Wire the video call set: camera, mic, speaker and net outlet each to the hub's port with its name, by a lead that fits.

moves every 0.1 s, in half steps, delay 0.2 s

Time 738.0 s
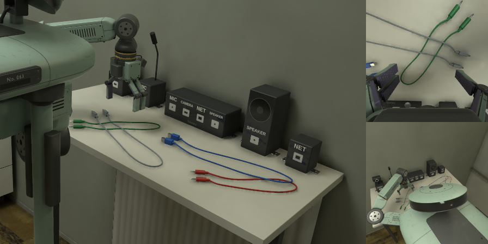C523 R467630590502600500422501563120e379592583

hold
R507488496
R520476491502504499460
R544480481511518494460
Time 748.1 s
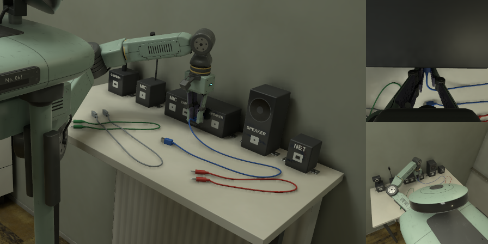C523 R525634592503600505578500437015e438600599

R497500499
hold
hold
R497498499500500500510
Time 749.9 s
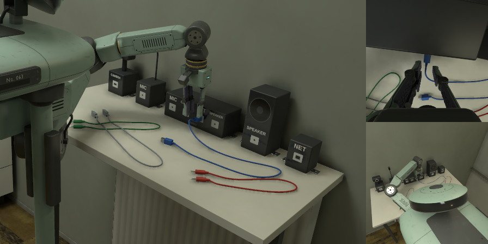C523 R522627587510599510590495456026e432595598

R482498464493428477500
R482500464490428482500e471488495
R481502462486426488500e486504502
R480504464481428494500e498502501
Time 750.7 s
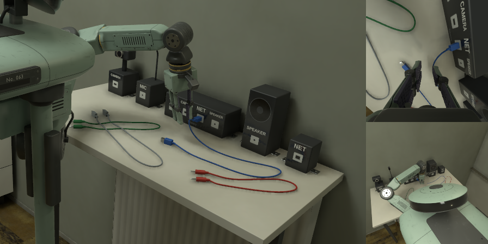C523 R513627571514599510578483561026e423590596

R481524466484442516500
R482528470489460512500
R489526480496482506500e504510505
R494522489e506526513
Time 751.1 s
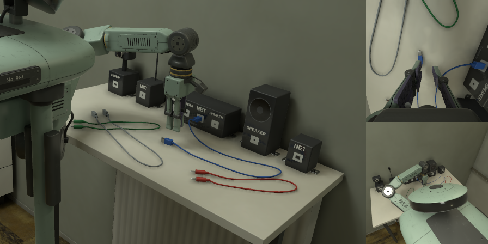C523 R509632563501600501547499588026e426588595

R498514494e509528514
R499506498e507520508
R500504500
hold
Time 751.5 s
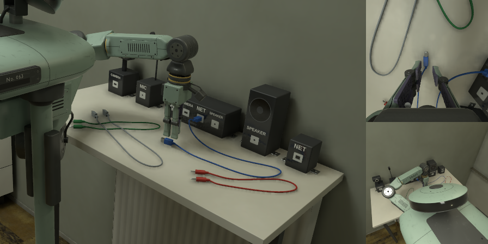C523 R508635562500600500545499589026e427593597

hold
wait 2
R502502506487500506495
R504504511475500513500
R505508515462500519500
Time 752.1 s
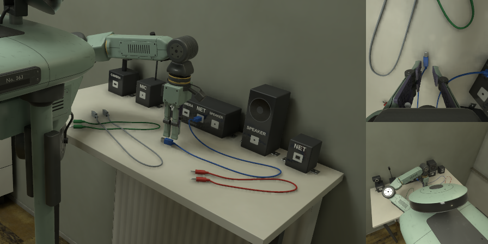C523 R508635562500600500546500589026e428594598

R505510515455500523500
R503514510466500518500e522532510
R501516504482500510500e507508502
R500512500e499492498
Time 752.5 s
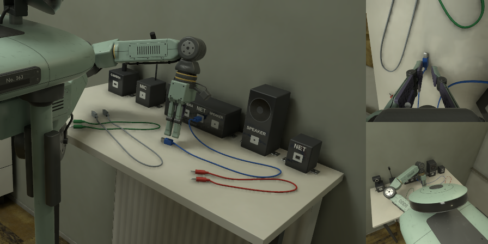C523 R509637565486595471543532584021e433603601

R500508500498500501500e497488497
R501510502e495492497
R500512500
R499508496495500504500
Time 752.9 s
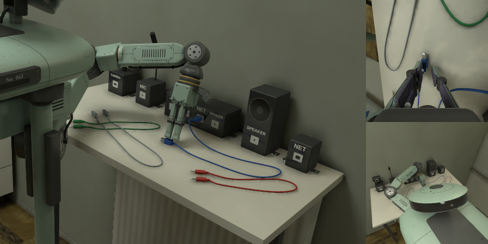C523 R509640565483593466542538582021e432601600

R496506493487500506500
R495508491487500506500
R494508489491500505500
R494508489
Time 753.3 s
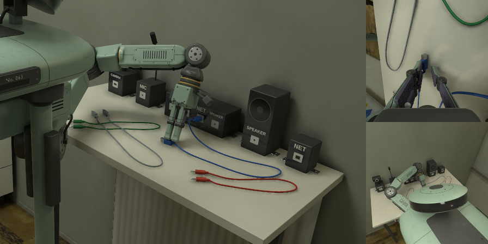C523 R509640565480590461541544580021e433603601

R495510491498500501496
hold
R500506500
hold
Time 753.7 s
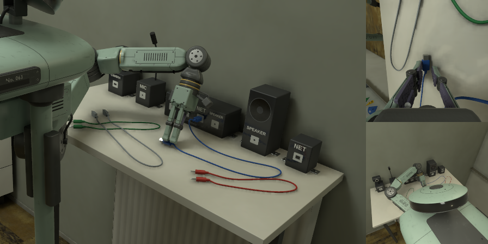C523 R508641562478588458540548578020e433604601

R501506502503498497500
R499506496514498491500
R495508491525500487500
R494508489531502486500
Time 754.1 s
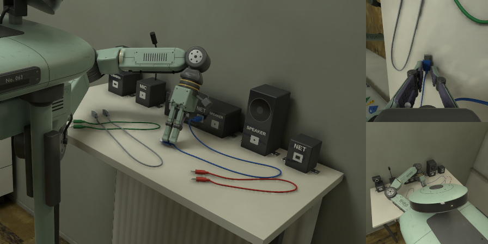C523 R508641562479589458540546579018e432603601

R494504489531502486500
R494504487532500488500
R494504489532500489500
R496504489532500489500e499478492
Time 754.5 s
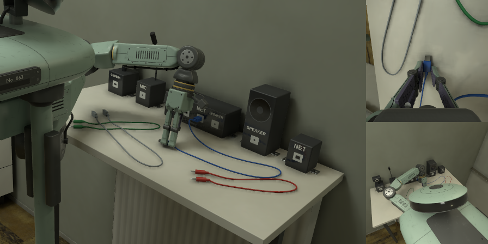C523 R507642560489597480544523587017e428596598

R498504492529500493500e510496499
R499502496516500497500e509502501
R500500500504500499500
hold
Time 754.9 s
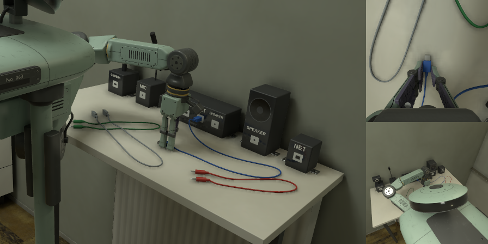C523 R506643558495600502545500589017e429593597

hold
R500502500500500500491
R500502500500500500491
R500502500500500500491
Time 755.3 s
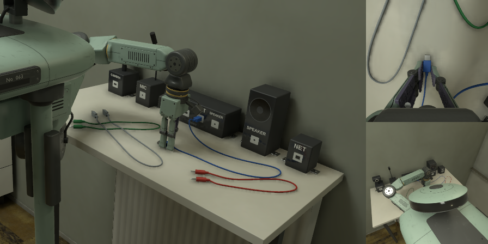C523 R506643558496600502545500589017e429593597

hold
hold
hold
hold
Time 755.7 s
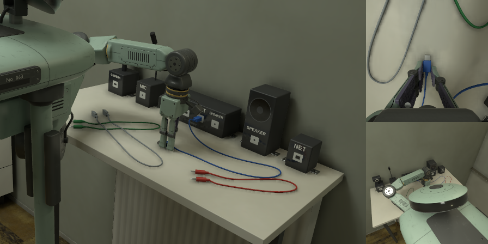C523 R506643557496600502545500589016e429593597

hold
R500492500
R500476500
R510454497503504495500
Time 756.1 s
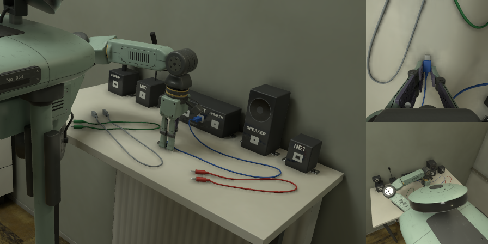C523 R506643557496600502545500589016e429593597

R524434490506510487500
R544434479511522475500
R566448470515538461500
R580470461518552458500e541528510
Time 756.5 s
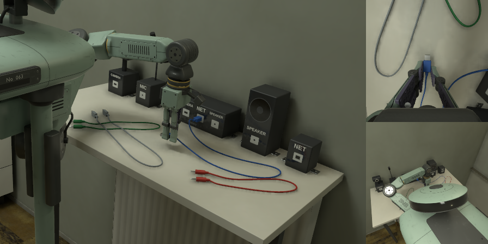C523 R509632556503600505550494587016e430588595

R589486458519560467500e568548514
R594498454518564479500e581538503
R594502452518564490500e586518487
R593500451518564498500e587508478
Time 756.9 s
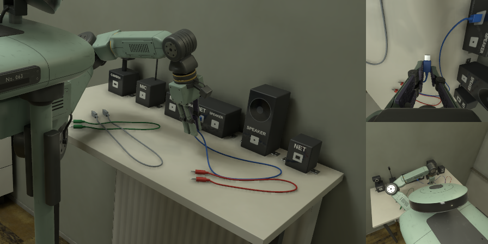C523 R527626548532594510575469559016e443595596

R596502452519566500500
R596502452521566499500
R594502452521564499500
R593502455521562506500
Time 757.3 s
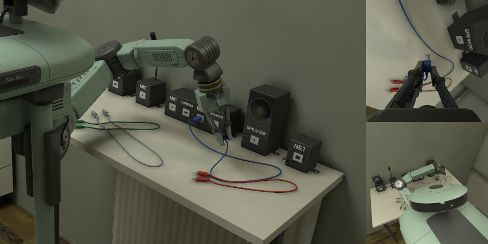C523 R548626537537593507592463512015e463596589

R595504456524564515500
R592508466526558527500
R588514480524548536500
R580522495522536535500
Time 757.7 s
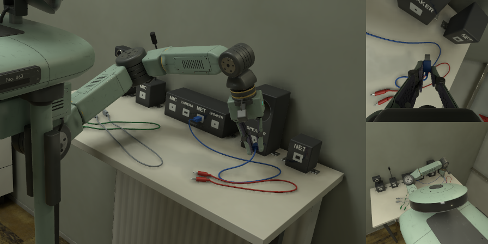C523 R568626527531595505589473462015e484595574

R571530512514524525500
R556530524509512514500
R534524527
R519516521
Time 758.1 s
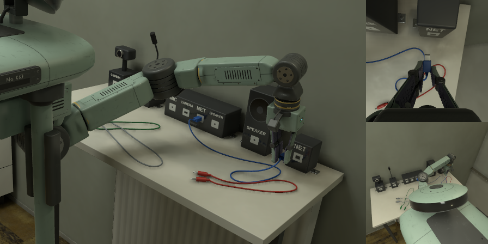C523 R585631527511599513580499440015e500597554

R509510516502500499500
R504506507
hold
R501500502
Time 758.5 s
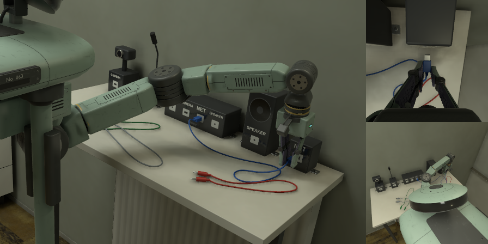C523 R588635531510598514579501439015e501598552

R501500502
hold
hold
R504500505499502498500
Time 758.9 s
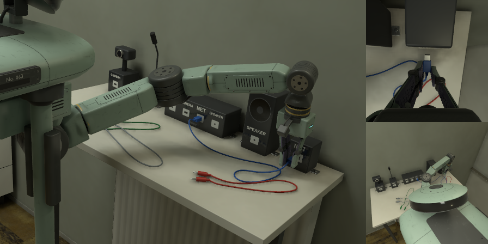C523 R589635531510598514579501439015e501598552

R508500510501502497500
R508500512501502497500
R507500508
R507500508
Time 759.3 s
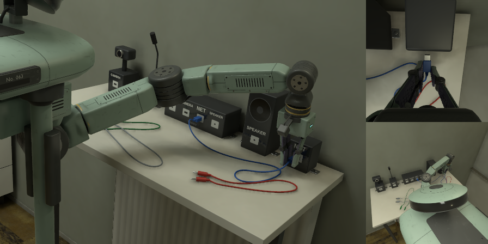C523 R590635533511598515579500438015e501598553

R507500508
R508500510
R509500514
R509498514
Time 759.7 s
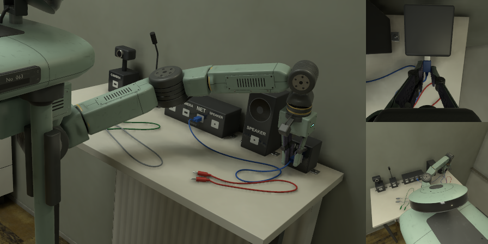C523 R591635534511598514578500438016e501599552

R511498515
R512498517
R515498520
hold
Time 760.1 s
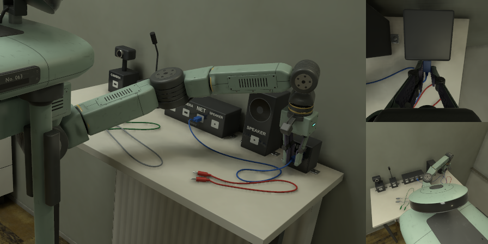C523 R592635535510599513578500438016e502599550

hold
hold
hold
R513498521
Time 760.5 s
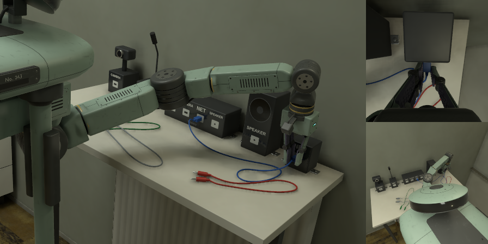C523 R593635535510599513578500438016e502599550

R514498523
R514498523
hold
hold
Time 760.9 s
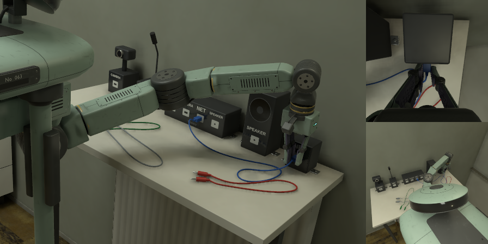C523 R593635536510599513578500438016e503600549

R508498512
R501500504
R498500501
R497498499
hold
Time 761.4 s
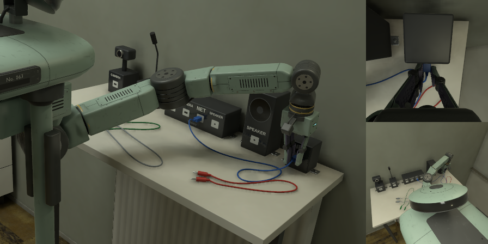C523 R593635536511598514578500438015e502599551

hold
R498498501500500500510
hold
hold
hold
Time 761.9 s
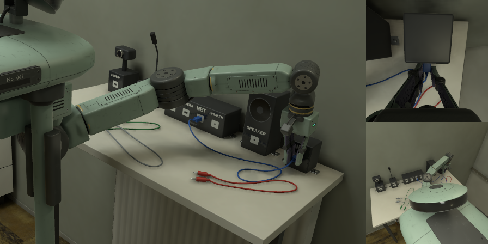C523 R593635536512598514578500438019e502599551

R497490497
R494474494
R479462486496488495496
R453460480491470486500
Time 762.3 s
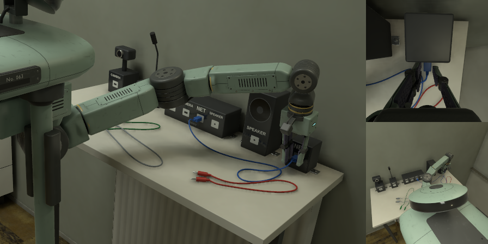C523 R592633535512598514578500438026e501598550

R434468479484454478500
R431482481475440470500
R435494481470430468500
R439500482467430471500e437518577
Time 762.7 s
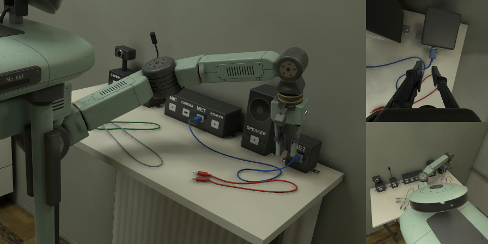C523 R582626531521597510591484460022e489593566

R437500483467428475500e445522564
R438500484465428484500e452510547
R436498483467426494500e461496530
R434500484468426506500
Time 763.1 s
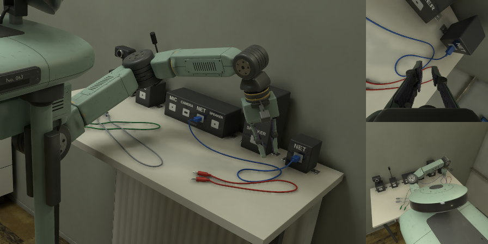C523 R568626527538592504591462517022e477596580

R434502484472426518500
R436504483477426526500
R440506484482430535500
R440508484486430540500
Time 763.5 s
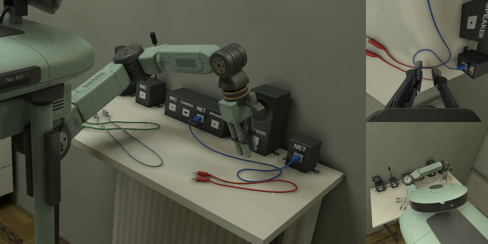C523 R554626524530595504568476569022e473592581

R438514484490436539500
R434524486495444535500
R443530487498462526500
R463530489498482513500
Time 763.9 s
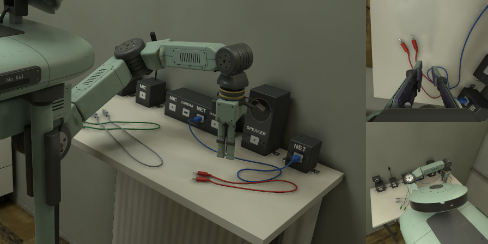C523 R540628520501600503529497596022e474588578

R479526494
R491518497
R496508499500500500500
hold
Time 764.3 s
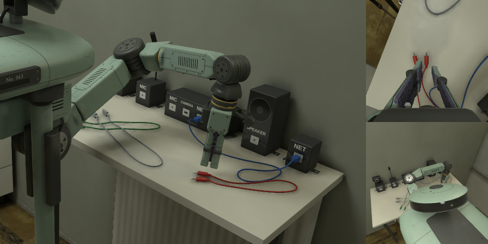C523 R533635519492600501517500599022e473589579

R500502500
hold
hold
hold
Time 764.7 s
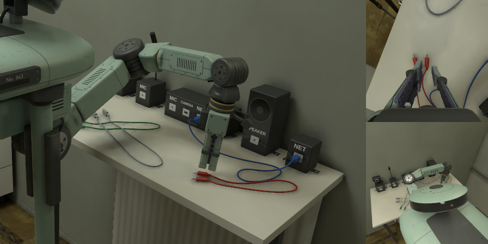C523 R532635519492600501517500599022e473589580

R502514499
R504528501
R503530501
R500526500
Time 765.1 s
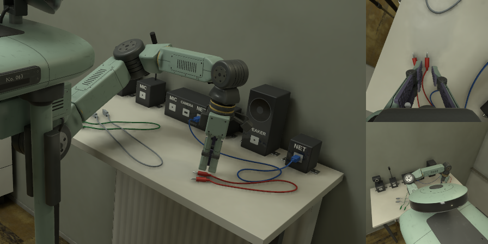C523 R533638519492600501517500599022e473590580

R498518501
R500510500
R500506500
hold
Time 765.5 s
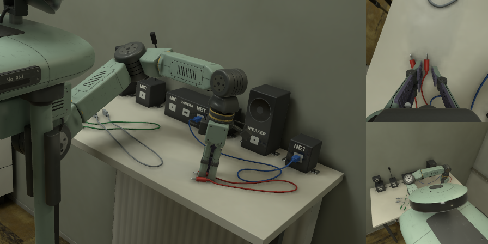C523 R533642519492600501517500599022e474592581

R500502500500500500478
hold
hold
hold
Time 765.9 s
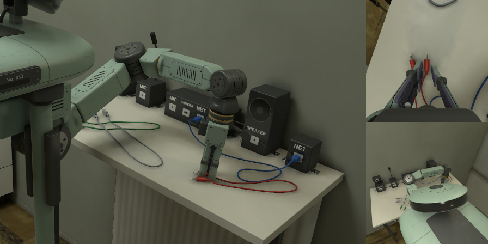C523 R533643518493600501517500599016e473592581

hold
hold
hold
hold
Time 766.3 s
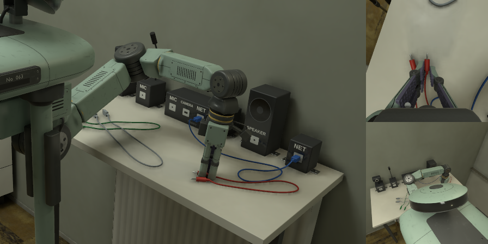C523 R533643519493600501517500599011e473592581

hold
hold
R500482500
R501462502501504497500
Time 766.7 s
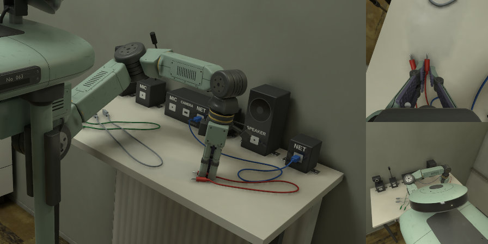C523 R533643519493600501517500599010e473592581

R507448508502522487500
R514444517503542476500
R521456525506556468500
R526472529510564465500
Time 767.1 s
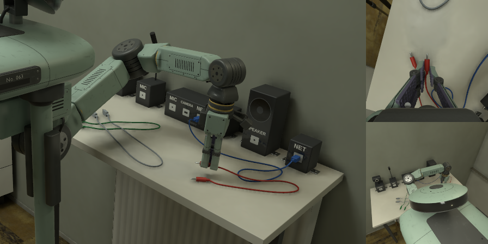C523 R534633520503600503533496594010e470589582

R530482534515570468500
R529488537518570471500e476536531
R529494537523572480500
R531500538526572489500
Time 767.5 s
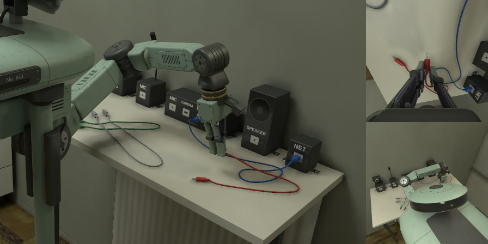C523 R540628528528596505571476566010e464595588

R532502540529574499500
R530504541532574506500
R530506539530572515500
R527510537531572524500
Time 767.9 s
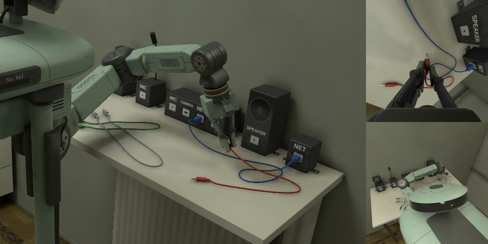C523 R547628536534594507593466513010e464599590

R527512537530570528500
R527512537530568526500
R533518542525562524500
R533522544519550519500
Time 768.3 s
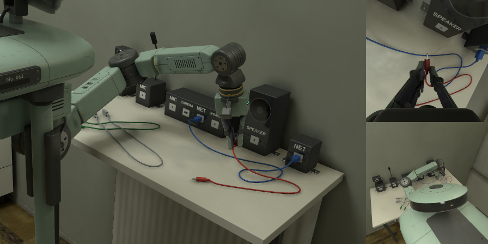C523 R553630545520597513590487458010e471599586

R529522537512530511500
R521516527
R512510517
R507506508500500500500
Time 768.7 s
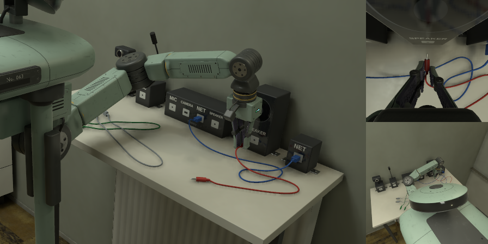C523 R559635552515597518578500437010e475600584

R503504503
hold
hold
hold
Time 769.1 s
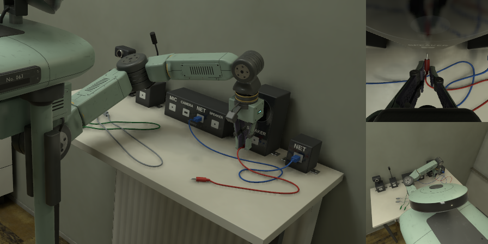C523 R560636554515597518578500437010e475601584

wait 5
R506500504
R510502511
R510502511
R507502508
R506500506
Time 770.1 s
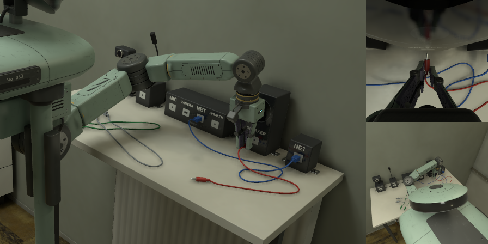C523 R562636555514597518578500437010e475601584

R506500506
R504498505e504506499
R504498505
R502494506
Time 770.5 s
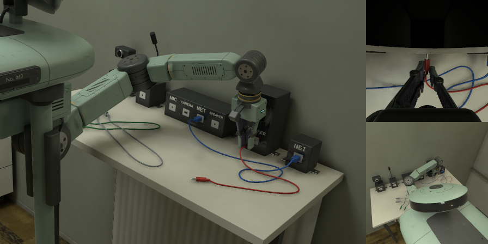C523 R563636556515597518578500437010e476601584

R504492505
R504490507
R508490510
R510492511
